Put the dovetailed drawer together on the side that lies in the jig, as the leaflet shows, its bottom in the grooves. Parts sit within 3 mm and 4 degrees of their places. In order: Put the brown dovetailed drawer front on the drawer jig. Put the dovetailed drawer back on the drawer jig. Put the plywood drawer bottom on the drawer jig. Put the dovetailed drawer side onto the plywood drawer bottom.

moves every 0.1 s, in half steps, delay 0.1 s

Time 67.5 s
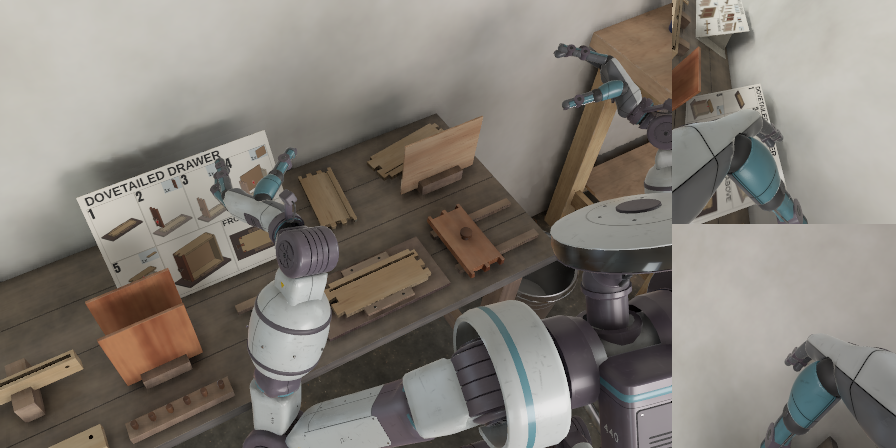C552 R624742544400498505505468595119t521486652i530630654m506630655e704839444 L454725466505503600596474496119t521513652i530370654m506370654e461820364

hold
R500496500 L500496500e504500508
R500486500e515480499 L501486498e511500523
R501472498e524464497 L501474498e516494533
R503462499e524452497 L503462499e520482536
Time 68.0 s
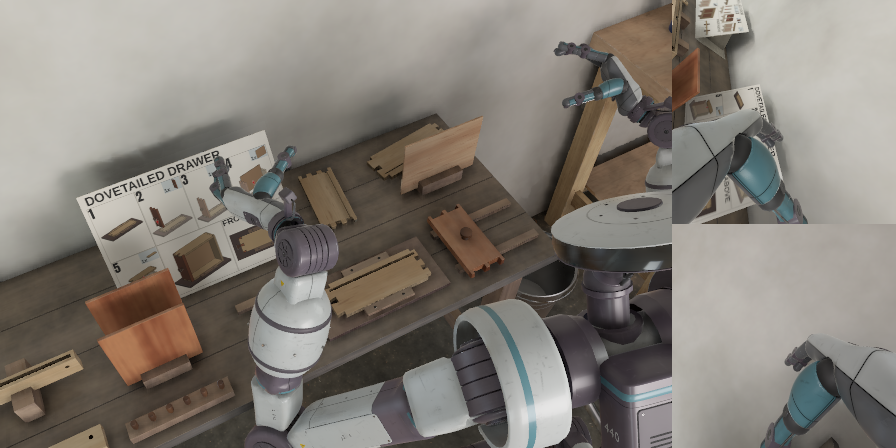C552 R624740544400498505505468595119t521486652i530630654m506630655e705837444 L454723465505503600596474496119t521513652i530370654m506370654e462820366

R501454498e520446498 L501454498e517472537
R500446500502500501500e520442503 L500446500500500500500e512464540
R499502502500500500500e496504501 L499504504
hold
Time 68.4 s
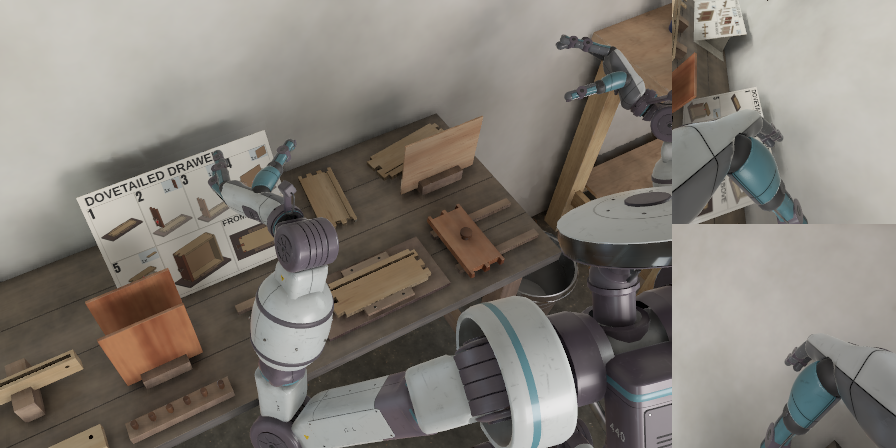C552 R624736544400499505505469595119t521486652i530630654m506630655e710830444 L454719465505503600596474496119t521514652i530370654m506370654e464818371

hold
L501500498
hold
B499500501
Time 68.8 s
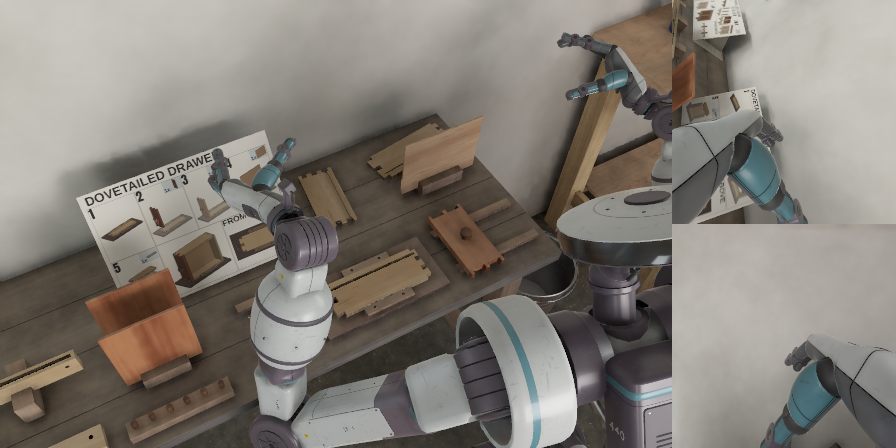C552 R624734544400498505505468595119t521486652i530630654m506630655e708830444 L454718465505502600596474496119t521514652i530370654m506370654e464817371

B493504508
B483512519
B471520532
B461525541
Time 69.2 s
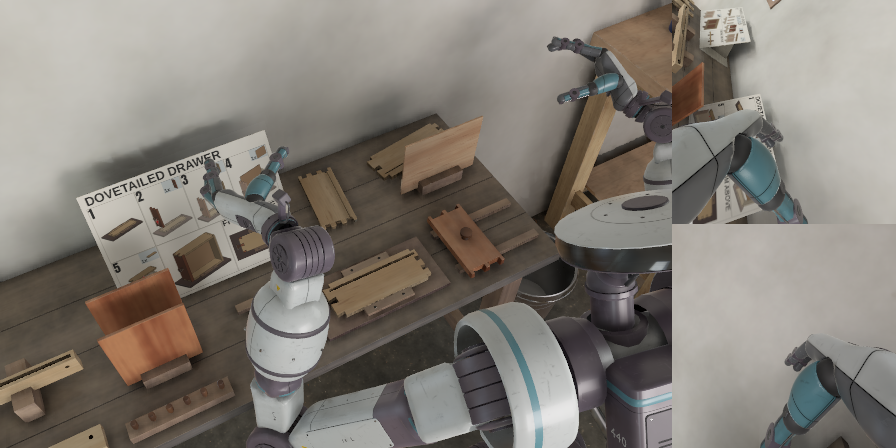C552 R616735540400498501502469595119t521486652i530630654m506630655e704830443 L449718455501503600597474500119t521514652i530370654m506370654e462817364

B456528546
B457528546
B462525542
B470520533
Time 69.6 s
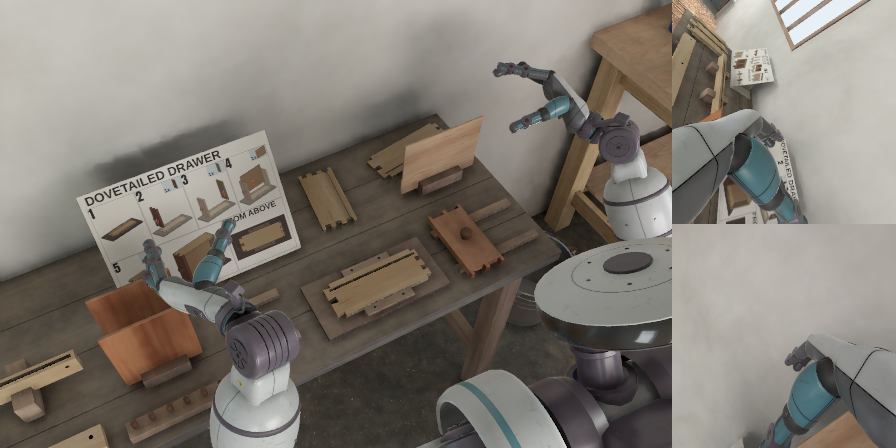C552 R582734516401498488489468594119t521486652i530630654m506630655e685830434 L429718409488502599596474512119t521514652i530370654m506370654e455817324

R503504506 B480513521
B492505509
hold
hold
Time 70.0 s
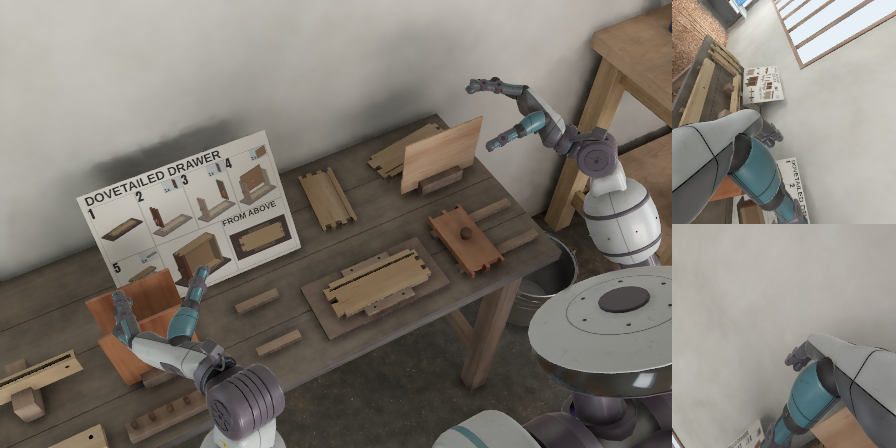C552 R570734506402498482484468593119t521486652i530630654m506630655e675830428 L423718390483502598595474517119t521514652i530370654m506370654e454817302

hold
hold
hold
hold
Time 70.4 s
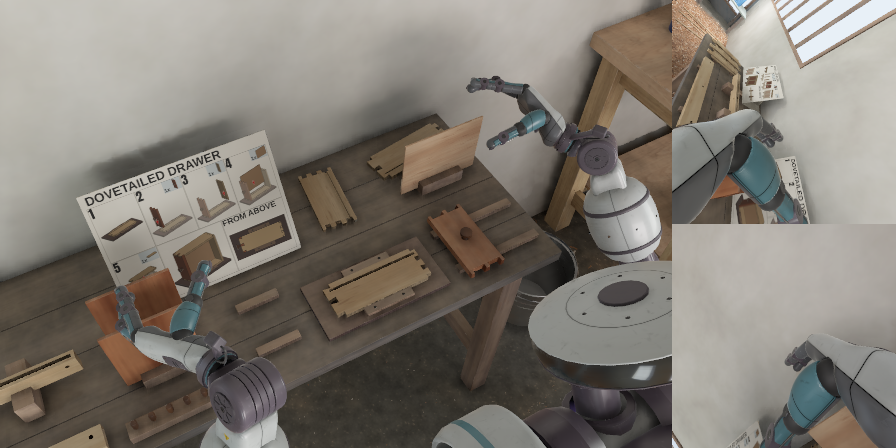C552 R571734507402498482484468593119t521486652i530630654m506630655e675830429 L423718392482502598595474518119t521514652i530370654m506370654e454817303

hold
hold
hold
hold
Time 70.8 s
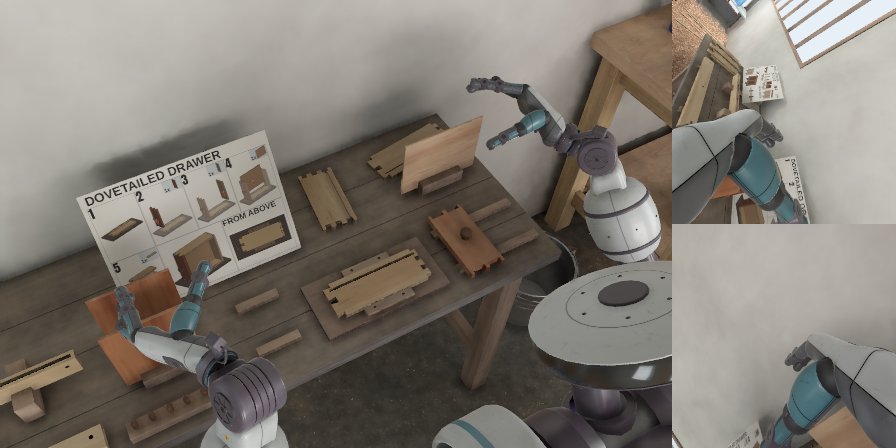C552 R571735507402498482484468593119t521486652i530630654m506630655e675830429 L423718392482503598595474518119t521514652i530370654m506370654e454817303

R500490500e509486501 L500490500e505500519
R500476500e520470503 L501478498e509494538
R503464499e522454502 L503464499e512482542
R501456498e520448503 L503456499500500500500e511470544
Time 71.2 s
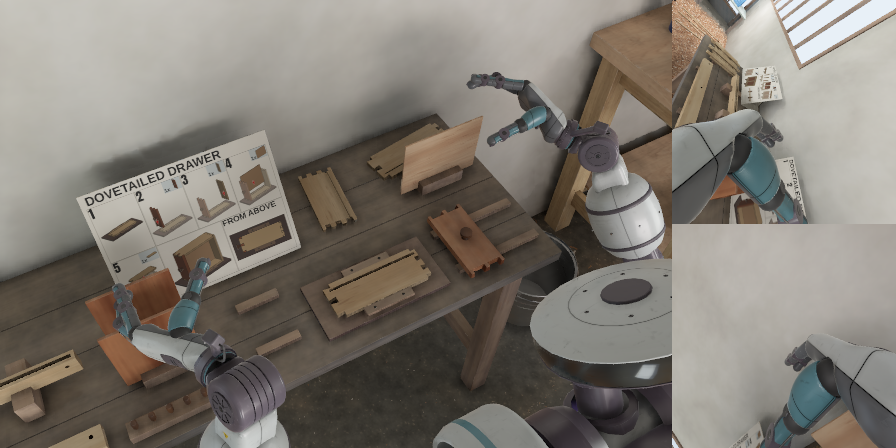C552 R571731507402498482484468593119t521486652i530630654m506630655e677827430 L423715392482502598595474518119t521514652i530370654m506370654e455816307

R501444498502500501500e516442508 L500444500e504460547
R500448500e513446506 L498448499e504460540
R500452500e511448505 L500452500e506460532
R500456500e509452501 L502456501500500500500e509464527
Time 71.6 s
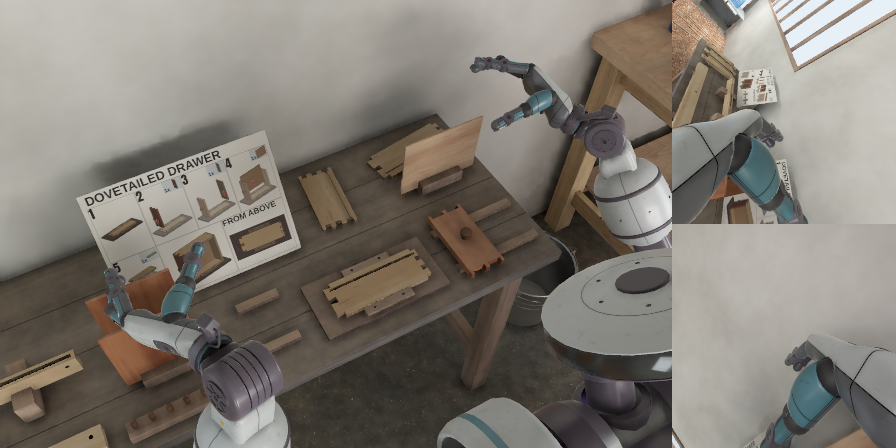C552 R571719507402498482484467593119t521486652i530630654m506630655e680815431 L423703392482502598595474518119t521514652i530370654m506370654e456808317

R500456500e507452500 L502456501e510464525
R500456500e509450501 L500454500e511462528
R500456500e507450500 L500456500e512464526
R502456501e507452500 L500456500e514462527
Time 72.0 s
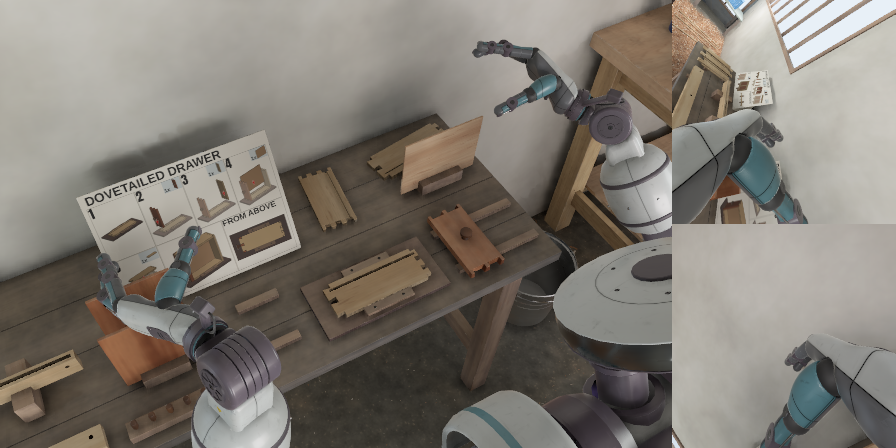C552 R571711507402498482484467593119t521486652i530630654m506630655e682804431 L423695392482502598595474517119t521514652i530370654m506370654e458800323

R500456500e507450500 L500456500e515462530
R500456500e508450498 L500456500e516462531
R500460500e509450496 L499460502e521464534
R499470502e511452493 L499468502e529470534
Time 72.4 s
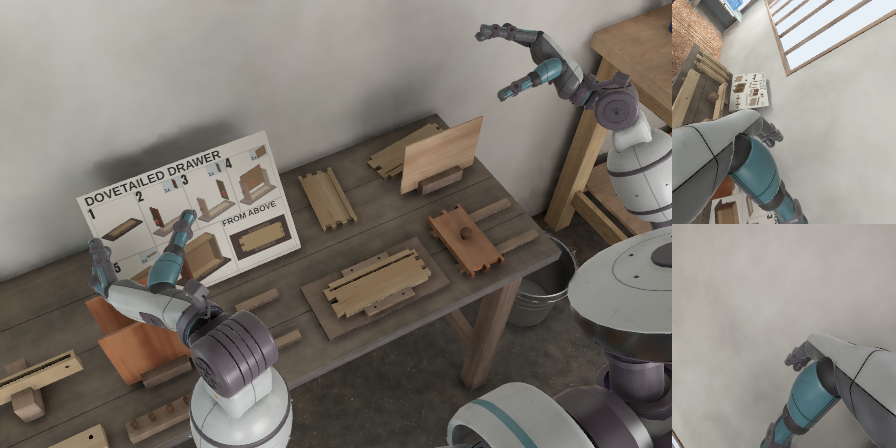C552 R571700507402498482484467593119t521486652i530630654m506630655e684793431 L423684392483502598595474517119t521514652i530370654m506370654e461791329

R499482502498500499500e512460488 L499480502e535480531
R501496503e510478492 L500494504e529492529
Le514500520
hold
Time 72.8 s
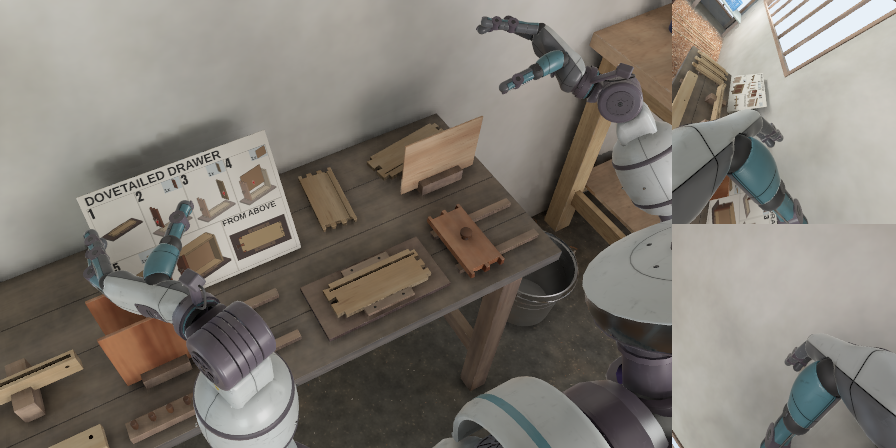C552 R571697507402498482484468593119t521486652i530630654m506630655e686785429 L423681392483502598595473517119t521514652i530370654m506370654e468787336

R498494499
hold
L501496498t500499500i500501500m500501500
L504478500494502499500t500496501i500504501m500505500
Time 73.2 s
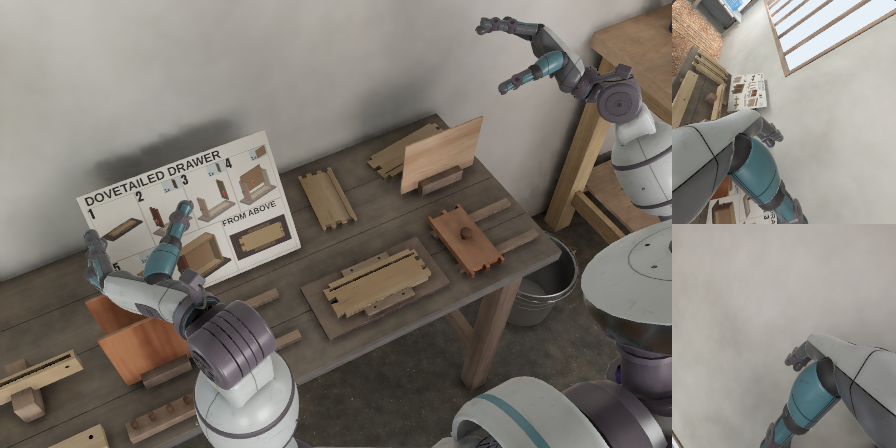C552 R571697507402498482484468593119t521486652i530630654m506630655e686785429 L423681392482502598595474518119t521514652i530370654m506370654e468787337

L509456505488504497500t500495501i500505501
L523452512479508496500t500493501i500507501m500505500e419412483
L540466520473514495500m500505500e408404446
L552488522470518496500t500498500i500499500m500501500e418412427
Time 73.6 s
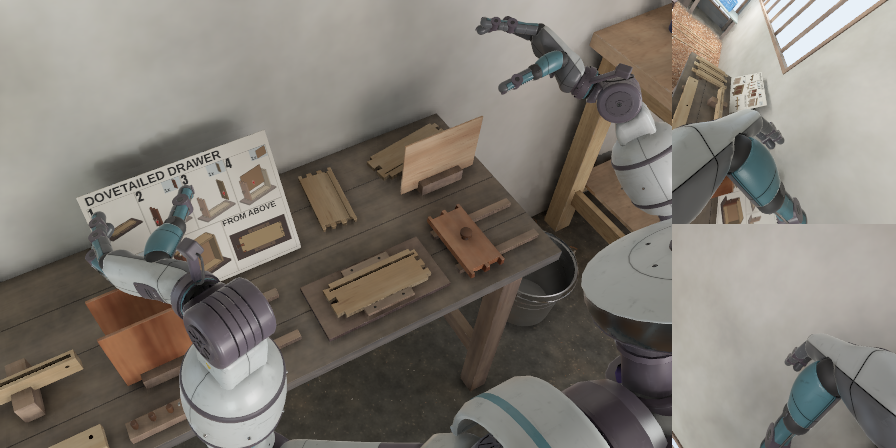C552 R571697507402498482484468593119t521486652i530630654m506630655e686785429 L427674395487513598595474517109t522506653i530378655m506376654e457776337

L561510528469522497500t500492501i500503500m500502500e436426424
L568528534469524497500t500499500i500502500m500502500e450434418
L573542538469524497500t500496500e454434411
L575550539471524498500t500503499e457428408
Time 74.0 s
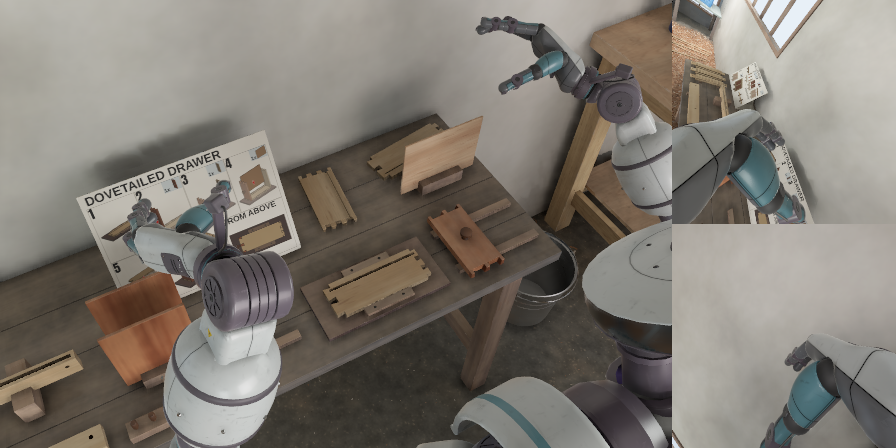C552 R571697507402498482484468593119t521486652i530630654m506630655e686785429 L441678401501535594596474509102t522502654i530381655m506379654e443759320

L577554540472524499500e462422413
L577558540474522500500e467412424
L575560539474520500500e472410443
L574562540474518500500e476416471
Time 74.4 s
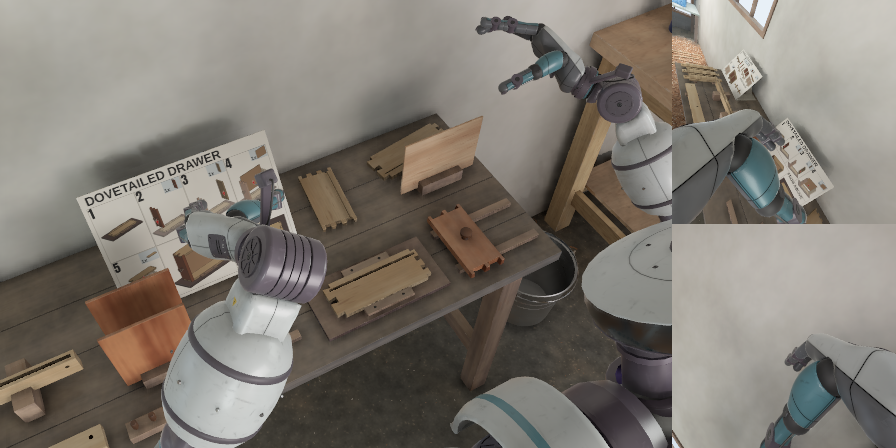C552 R571697507402498482484468593119t521486652i530630654m506630655e686785429 L458691409513554583597476500104t522504653i530380655m506379654e434742303

L575564541476518502500e482428503
L576564544477516503500e486444531
L574564543477512503500e488454554
L574564543477510503500e494458571
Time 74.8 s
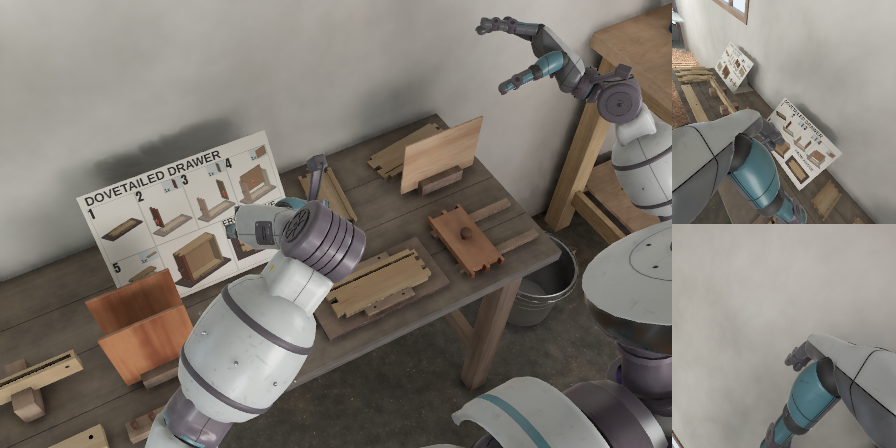C552 R571697507402498482484468593119t521486652i530630654m506630655e686785429 L474705418520568571597478494104t522504653i530380655m506379654e430727303

L576566544477508503500e497462582
L576564544478508505500e501458590
L575564546478506505500e505452595
L575562546478502505500e510448602
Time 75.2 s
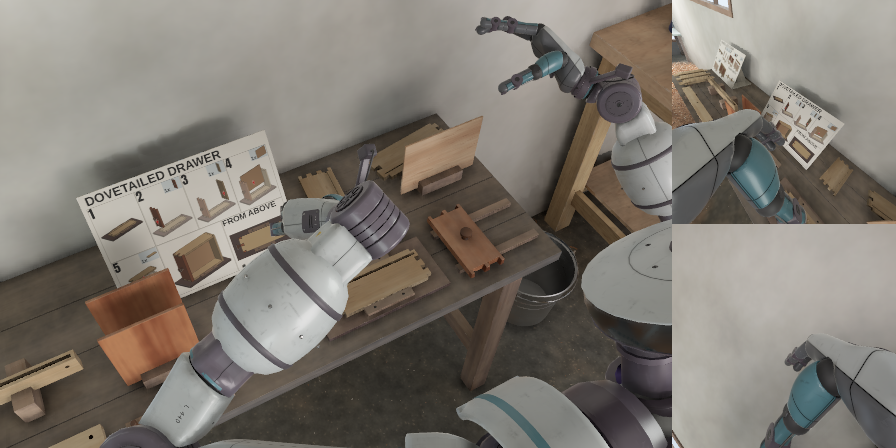C552 R571697507402498482484468593119t521486652i530630654m506630655e686785429 L490720426521579557598480492104t522504653i530380655m506379654e429718320

L575562546478500505500e519446610
L575562546478500505500e525440609
L575560546478498505500e534436612
L575560546478496505500e546430617
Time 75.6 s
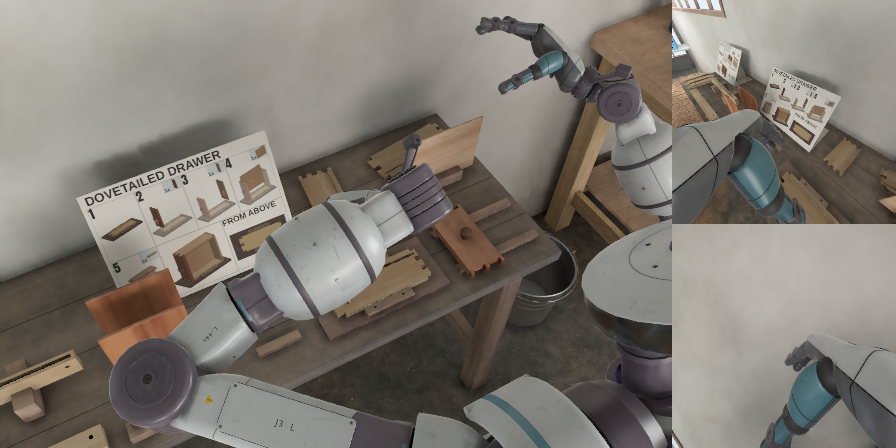C552 R571697507402498482484468593119t521486652i530630654m506630655e686785429 L506734436517588544598483495104t522504653i530380655m506379654e433707343

L575562546478494505500e556426616
L574562548477492503500e567424613
L573558549477490503500e578420611
L574560548476488504500e591426612
